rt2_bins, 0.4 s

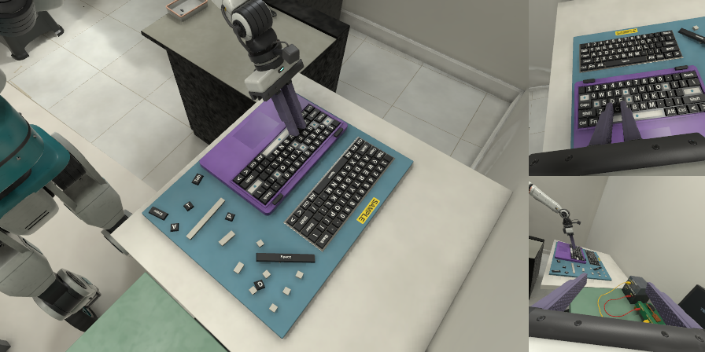R 432 -206 1117, 54 82 -19, 83 -48 29, 128. L 472 529 901, 47 -1 -88, -3 -100 0, 16. Base. Camera 747 79 1559, -33 39 -86, 79 62 -2

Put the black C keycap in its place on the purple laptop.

0 128 128 128 128 128 128 0 129 128 130 128 128 128 212 128 128 128
